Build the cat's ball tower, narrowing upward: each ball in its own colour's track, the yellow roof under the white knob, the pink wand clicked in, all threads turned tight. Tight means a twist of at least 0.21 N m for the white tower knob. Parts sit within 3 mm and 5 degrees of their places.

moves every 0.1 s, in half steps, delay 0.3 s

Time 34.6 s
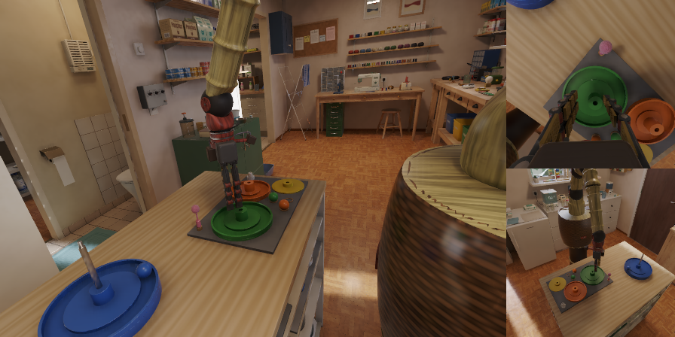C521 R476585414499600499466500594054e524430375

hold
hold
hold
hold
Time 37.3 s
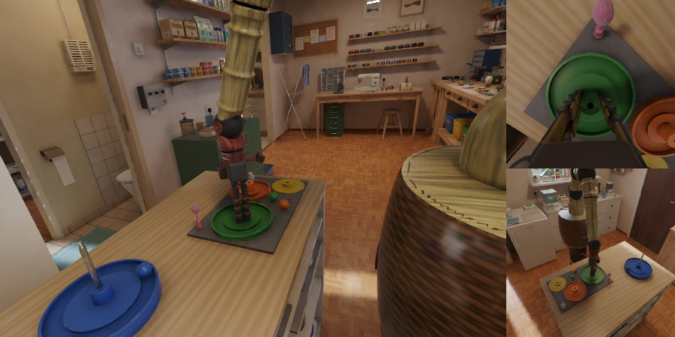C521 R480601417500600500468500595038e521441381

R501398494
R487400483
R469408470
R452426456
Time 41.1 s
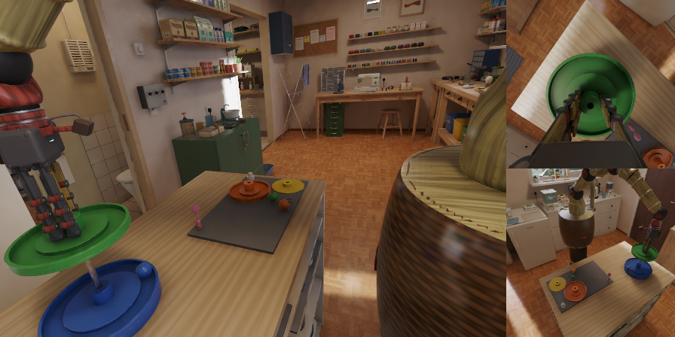C521 R407555348500600500468500595038e498432335

R504512501
R504520503
R504522503
R504524501
R504524501
R504534501
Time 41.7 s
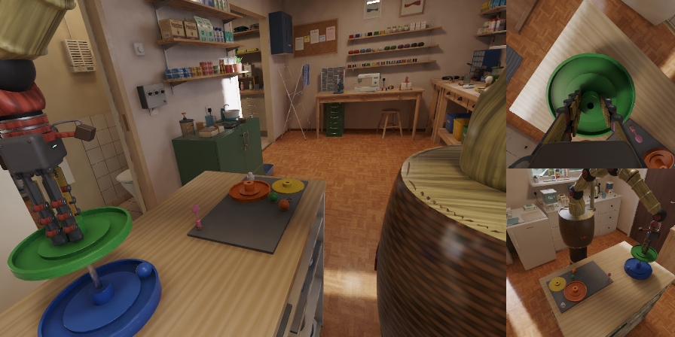C521 R407558349500600500468500595038e497434335

R502550500
R504566501
R504570501
R504564501
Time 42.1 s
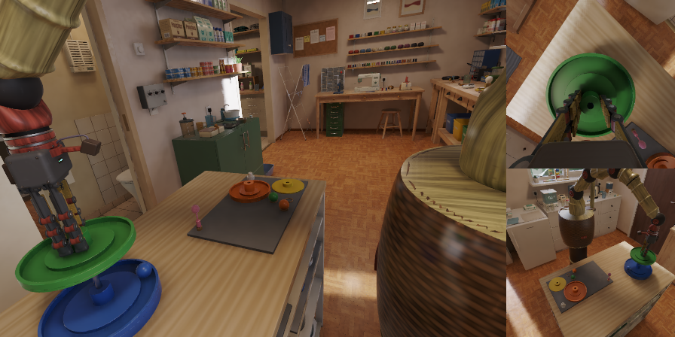C521 R407565349500600500468500595038e495438335

R504554501
R504540501
R504524501
R502510500
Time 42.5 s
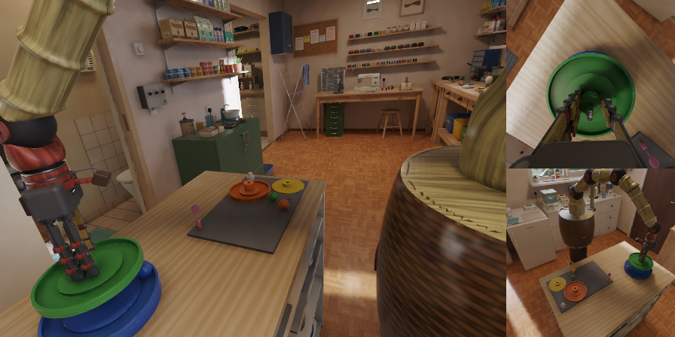C521 R407581349501600500468500595038e491447336

hold
hold
hold
hold
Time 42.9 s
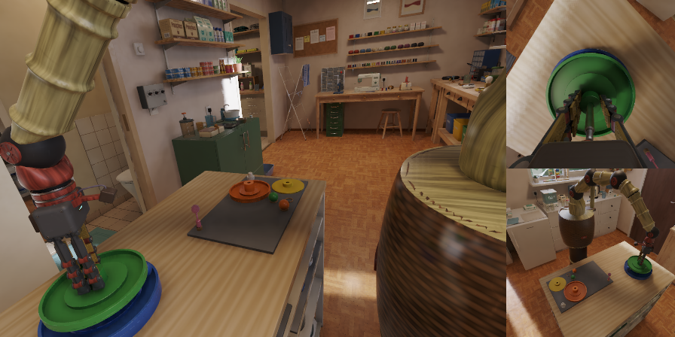C521 R407588349500600500468500595038e489452336

R504498499
hold
hold
R502500500500500500516
hold
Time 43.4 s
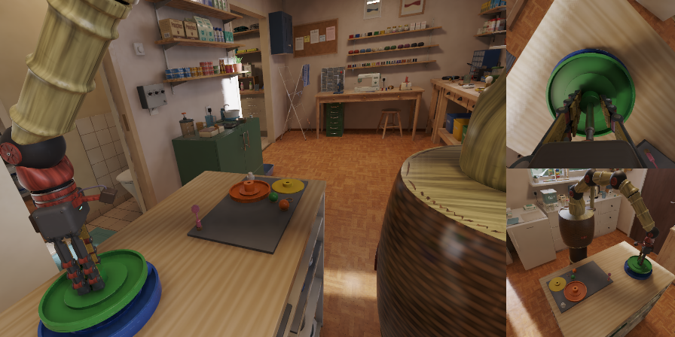C521 R407588349500600500468500595038e489452336

hold
hold
hold
R504494501
hold
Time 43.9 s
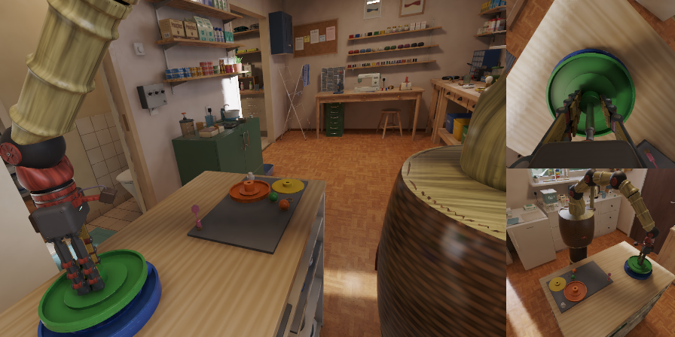C521 R407588349500600500468500595039e489452336

hold
hold
hold
R502462500
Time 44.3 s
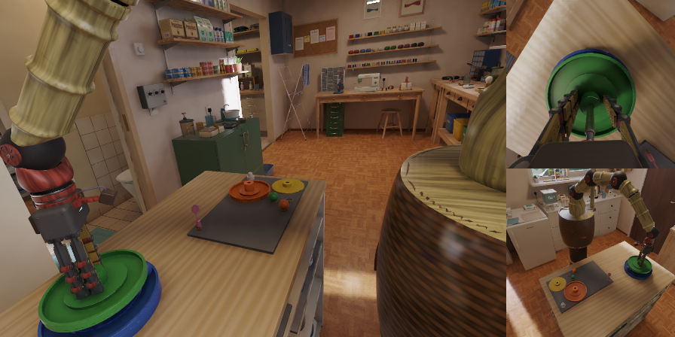C521 R407588349500600500468500595054e489452336

R502426500
R502398500
R508392502
R512390511
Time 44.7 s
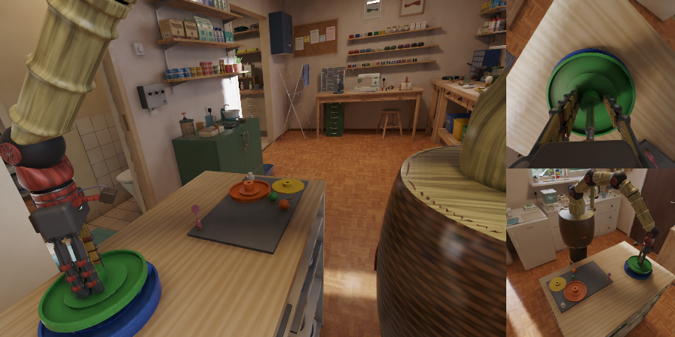C521 R407586349500600500468500595054e490450336

R524404521500502498500
R548438546500508498500
R571472567500514500500
R583494577498518500500
